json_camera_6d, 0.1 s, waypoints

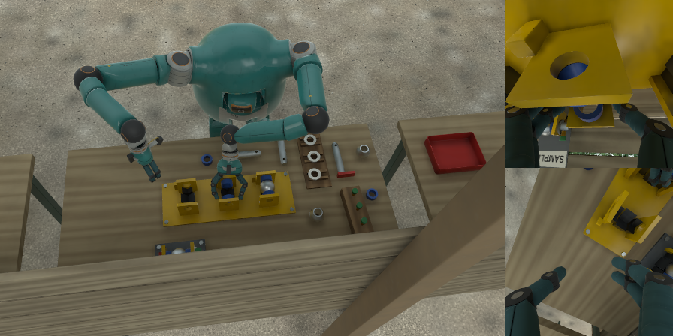R -365 4 1545, -3 49 87, 66 67 -35, 66, tips 0 -42 145, 12 41 147, -12 41 146. L -87 101 1650, -5 92 38, 100 7 -4, 73, tips 0 44 146, 12 -49 147, -12 -43 147. Base. Camera 1558, 2 -49 -87
{"right": {"position": [-0.365, 0.004, 1.545], "rotation": [0.751, -0.566, 0.340, 0.660, 0.666, -0.349], "gripper": 0.066, "thumb": [0.000, -0.042, 0.145], "index": [0.012, 0.041, 0.147], "middle": [-0.012, 0.041, 0.146]}, "left": {"position": [-0.087, 0.101, 1.650], "rotation": [0.059, -0.377, 0.925, 0.997, 0.067, -0.037], "gripper": 0.073, "thumb": [0.000, 0.044, 0.146], "index": [0.012, -0.049, 0.147], "middle": [-0.012, -0.043, 0.147]}, "base": [0.000, 0.000, 0.000]}

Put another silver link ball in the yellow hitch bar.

{"right": {"position": [-0.364, 0.004, 1.545], "rotation": [0.751, -0.565, 0.341, 0.659, 0.667, -0.348], "gripper": 0.066, "thumb": [0.000, -0.042, 0.145], "index": [0.012, 0.042, 0.146], "middle": [-0.012, 0.042, 0.146]}, "left": {"position": [-0.086, 0.084, 1.633], "rotation": [0.059, -0.376, 0.925, 0.997, 0.067, -0.036], "gripper": 0.075, "thumb": [0.000, 0.047, 0.146], "index": [0.012, -0.046, 0.147], "middle": [-0.012, -0.045, 0.147]}, "base": [-0.001, 0.000, 0.000]}
